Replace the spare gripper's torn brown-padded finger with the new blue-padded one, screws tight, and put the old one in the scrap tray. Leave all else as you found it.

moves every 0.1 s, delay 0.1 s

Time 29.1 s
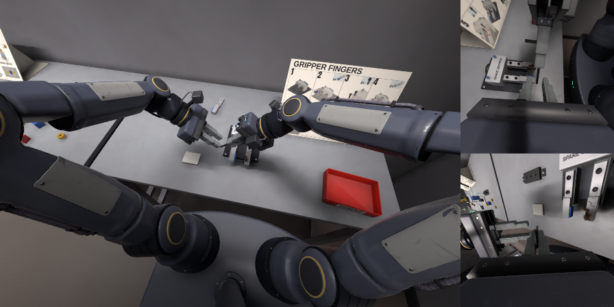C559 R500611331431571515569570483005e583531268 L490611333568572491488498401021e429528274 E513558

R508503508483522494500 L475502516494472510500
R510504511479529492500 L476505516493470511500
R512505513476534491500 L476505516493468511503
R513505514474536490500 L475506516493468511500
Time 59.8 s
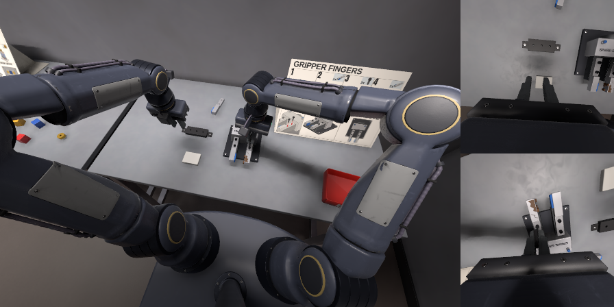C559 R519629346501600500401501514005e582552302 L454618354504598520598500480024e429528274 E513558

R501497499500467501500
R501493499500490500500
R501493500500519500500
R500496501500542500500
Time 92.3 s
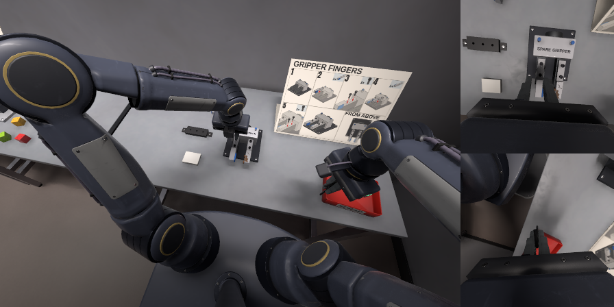C559 R571613291500600501479499598005e562526218 L505626348504597523598501481024e443531300 E513558

R537495452499534500500e453508488 L527517496
R537495452498534500500e461506498 L518515497
R536496452499534499500e469503507 L511510498
R537496452499534499500e477499514 L507506498
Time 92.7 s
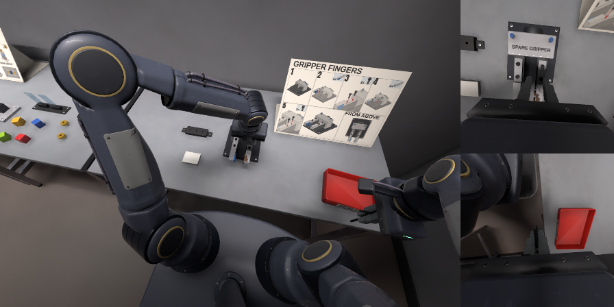C559 R588611269499600501534499594005e538530212 L518633347504597524598500481024e454535309 E513558

R538496451499535499500e487496520 L503503499
R536496454498533500500e498494522
R533496457498530500500e506492522
R530496462498526500500
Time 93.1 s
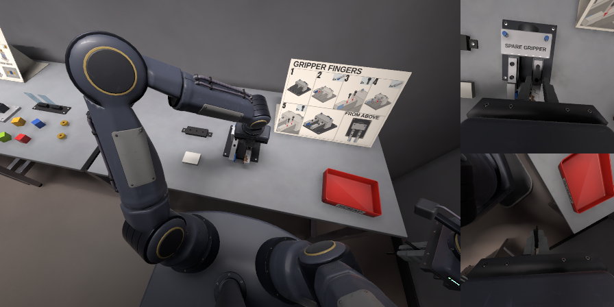C559 R602610252500600501571499570005e535529218 L519635347505597524598500481024e455535310 E513558

R521497473499518499500
R513499483499512499500
R506499491
hold
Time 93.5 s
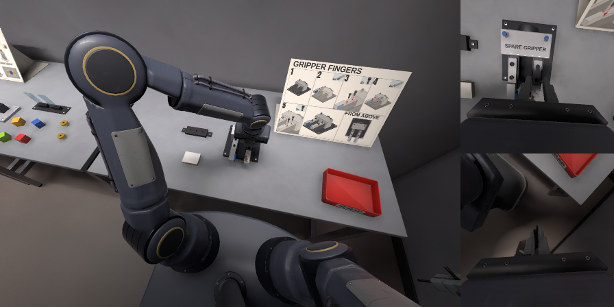C559 R611609241500600501589499547005e538526224 L519635347505597524598500481024e455535310 E513558

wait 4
L499500499
hold
hold
hold
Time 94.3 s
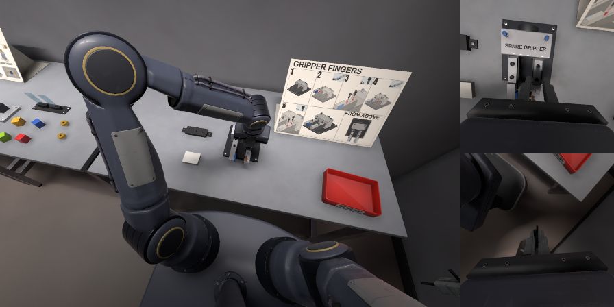C559 R612609240501600500589500546005e539526224 L519635346505597524598500481024e455535310 E513558

L499503499500500500497
L499507499500501500495
L499510499
L499510499
L499508498
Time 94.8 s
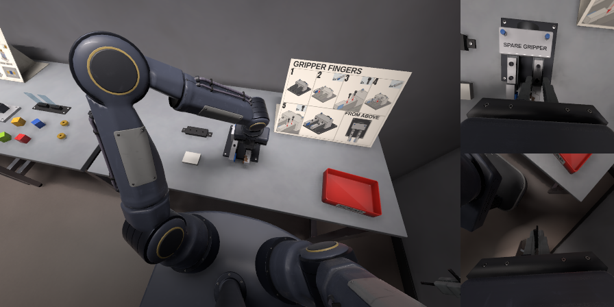C559 R612609240501600500589500546005e539526224 L519638346505597524598500480019e456536312 E513558

L499505498
L500502499
L500500500500501500482
hold
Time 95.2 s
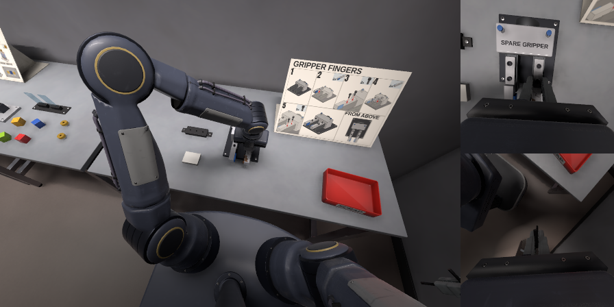C559 R612609240501600500589500546005e539526224 L519640346505597524598500480012e457536312 E513558

L499500499500500500500
hold
L499500499500499500500
L499499499500494500500
L499497500500489500500
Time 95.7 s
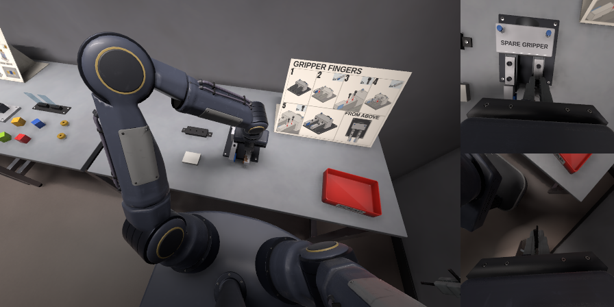C559 R612609240501600500589500546005e539526224 L519640346505597524598500481009e457536312 E513558

L499491500500487500500
L498485501500488500500
L496478507500493500500
L492475516500498500500
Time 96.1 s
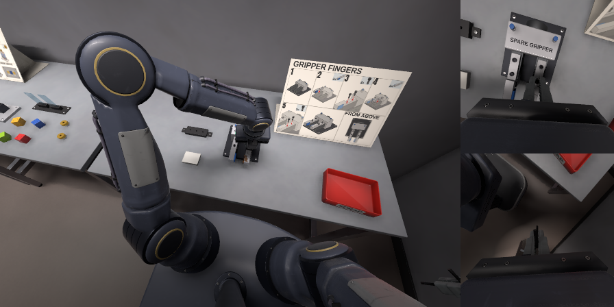C559 R612609240501600500589500546005e539526224 L518634348500597524600500499009e457535309 E513558

L486477529500503500500
L482481540500505500500
L478487548500507500500
L477494551501508500500
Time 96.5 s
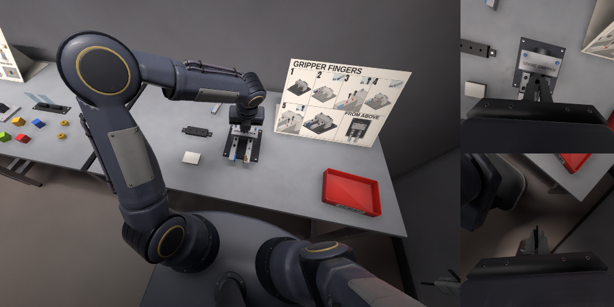C559 R612609240501600500589500546005e539526224 L513627360502597524600500494009e452535310 E513558

L476498553501508500500
L476499554501508500500e490518522
L476499555501508500500e491521524
L477499553501507500500e493522524
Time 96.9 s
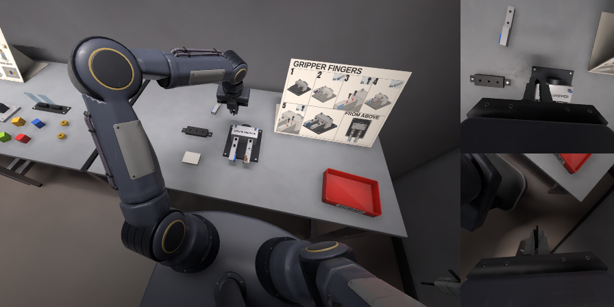C559 R612609240501600500589500546005e539526224 L502626383504597523598500482009e447541317 E513558

L477500552500507500500
L478503551500508500500
L478512549501508500500
L481520544501506500500
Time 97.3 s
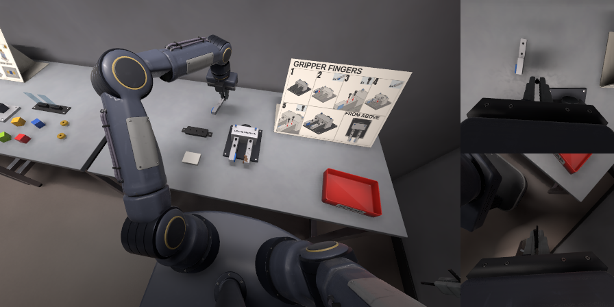C559 R612609240501600500589500546005e539526224 L492628408507597522595500470009e446555330 E513558

L484527536501505500500
L488530528501504500500
L493527517
L496520508501501500500
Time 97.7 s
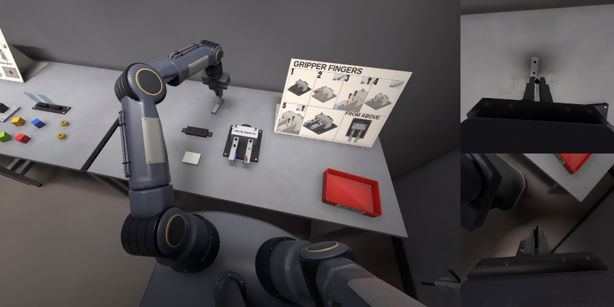C559 R612609240501600500589500546005e539526224 L486640420509597522593500464009e447567338 E513558

L498513502
L500508500
L500504499
R500500499 L500502499
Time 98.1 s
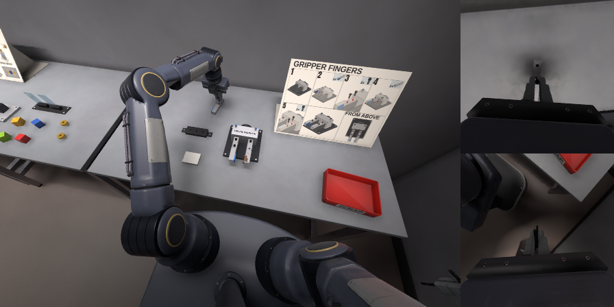C559 R612609240501600500589500546005e539526224 L486645421509597522593500464009e447569340 E513558

L500501499
hold
hold
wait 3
L499501499
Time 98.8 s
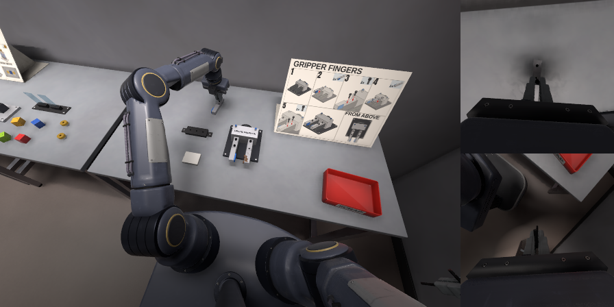C559 R612609240501600500589500546005e539526224 L486645421509597522593500464009e447569340 E513558

L499504499
L499506499
L499505499
L499505499
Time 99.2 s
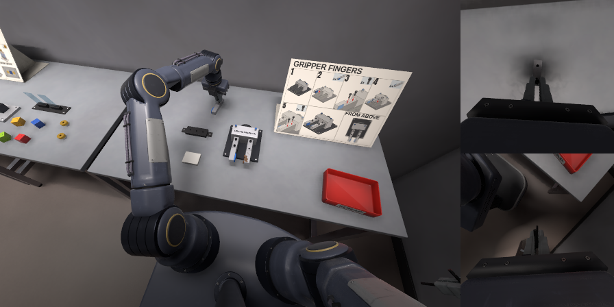C559 R612609240501600500589500546005e539526224 L486647421509597523593500464009e447570340 E513558

L500505499
L500505499
L500505499
L499505499
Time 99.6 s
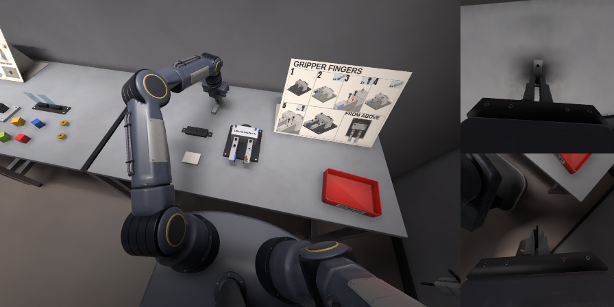C559 R612609240501600500589500546005e539526224 L486650421509597522593500464009e447570340 E513558

L499505499
L500503499
hold
L500500499
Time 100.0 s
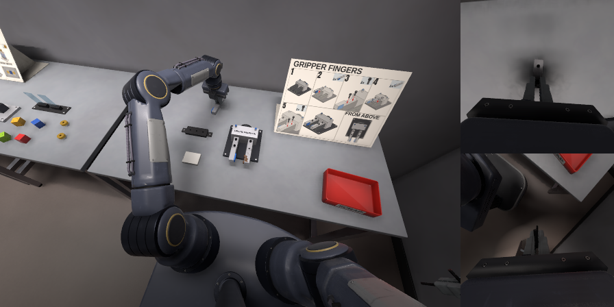C559 R612609240501600500589500546005e539526224 L485651421509597523593500464009e447571341 E513558

hold
L500500499500499500511
hold
hold
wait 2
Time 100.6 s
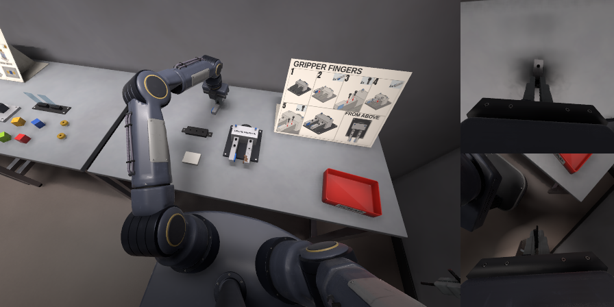C559 R612609240501600500589500546005e539526224 L485651421508597523594500465014e447571341 E513558

hold
hold
L500494499
L500487499
L503475494
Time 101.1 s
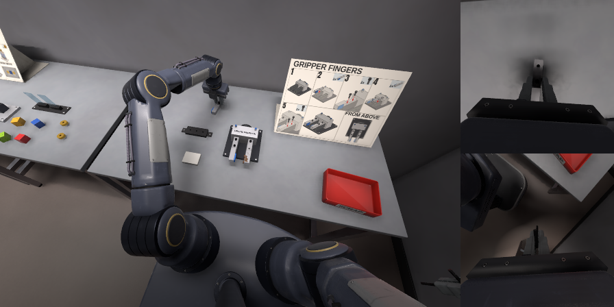C559 R612609240501600500589500546005e539526224 L486649421508597523594500465020e447570340 E513558

L507464486500500500503
L512461476500499500500e497473484
L515464468500498500500e496470480
L519472460500497500500e498469478
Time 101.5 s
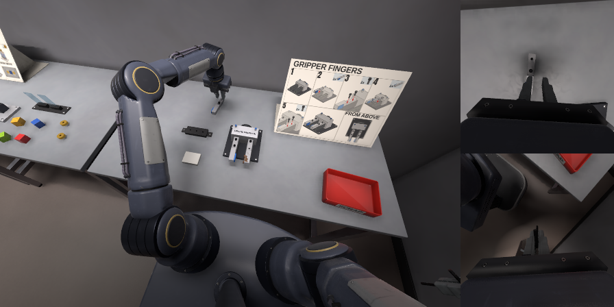C559 R612609240501600500589500546005e539526224 L489636414508597523594500466020e446562336 E513558

L522483455500497500500e501471478
L525492452500497500500e503475479
L525498449499496500500e505478480
L525500448499496500500e507480481
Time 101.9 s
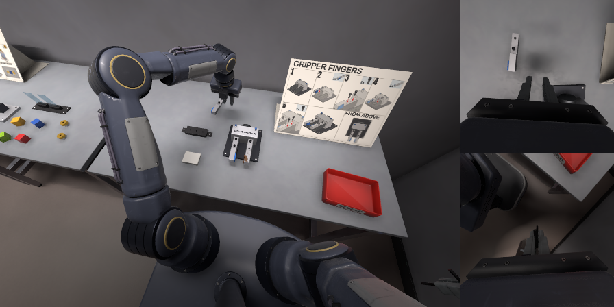C559 R612609240501600500589500546005e539526224 L499630395507597524595500470023e446550326 E513558

L526499448500497500500e508481482
L527499447500497500500
L525499449499497500500
L525501449499497500500
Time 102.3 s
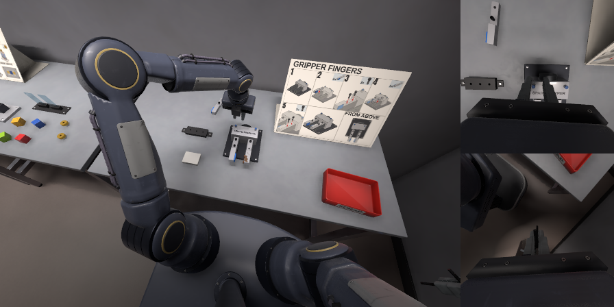C559 R612609240501600500589500546005e539526224 L512630371505597524597500476023e450540316 E513558

L523503453500497500500
L519506461500497500500
L513507474
L507508484499499500500
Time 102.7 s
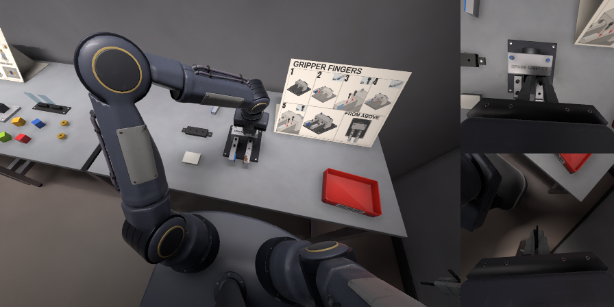C559 R612609240501600500589500546005e539526225 L520633355504597524598501480023e456537312 E513558

L502507494
L500505498
hold
L499501499
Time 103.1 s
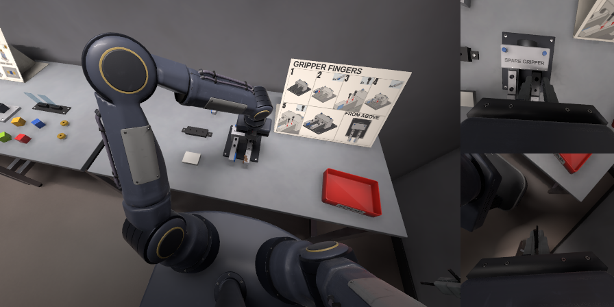C559 R612609240501600500589500546005e539526224 L521635354504597524598501480023e457537313 E513558

L499500500
hold
hold
L499500499500500500497
L499503499
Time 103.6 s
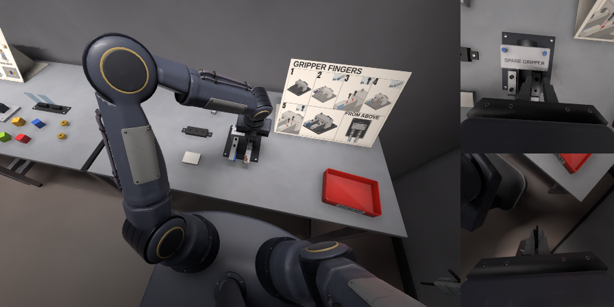C559 R612609240501600500589500546005e539526224 L521635354504597524598501480023e457537313 E513558

L499507499
L499510500501500499500
L499510500
L499507500
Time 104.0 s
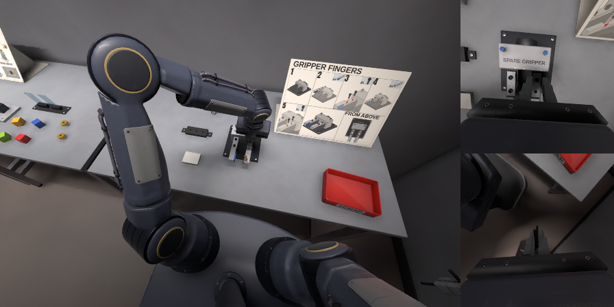C559 R612609240501600500589500546005e539526224 L521638354505597524598500480020e458538314 E513558

L500504499
L499502499
L499501499500500500480
hold
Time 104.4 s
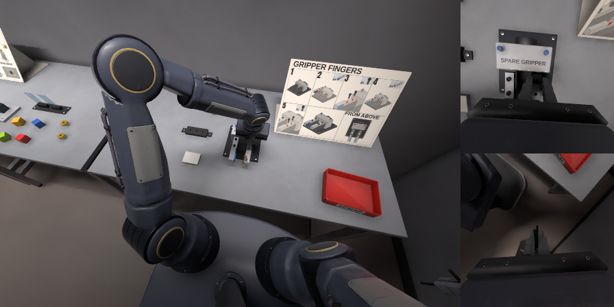C559 R612609240501600500589500546005e539526224 L521640354505597524598500480020e459538315 E513558

hold
hold
hold
hold
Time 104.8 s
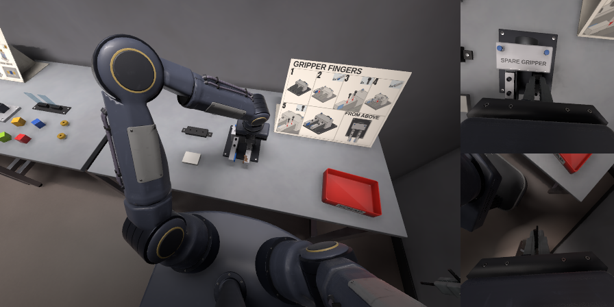C559 R612609240501600500589500546005e539526224 L521640354505597524598500480009e459538315 E513558

hold
L499499500500495500500
L499497500500489500500
L499491500500486500500
L498485501500487500500
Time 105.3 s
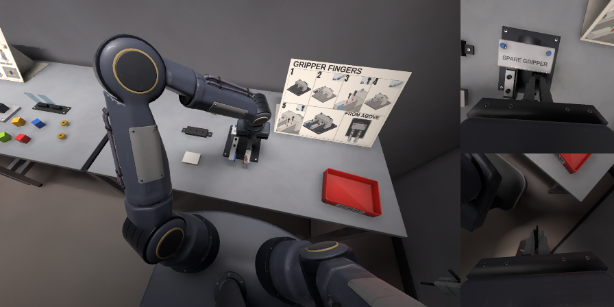C559 R612609240501600500589500546005e539526224 L520639354502597524600500493009e460538314 E513558

L496478507
L492475516500499500500e487499498
L487476529500503500500e483502503
L482480540500505500500e484506508
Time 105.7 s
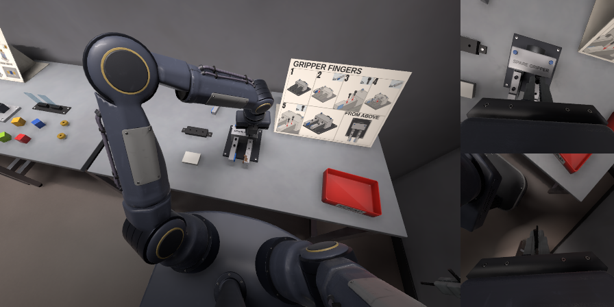C559 R612609240501600500589500546005e539526225 L517629361501597524600500497009e456537313 E513558

L479487547500507500500
L477493551501508500500
L477498553501507500500
L476499555501507500500
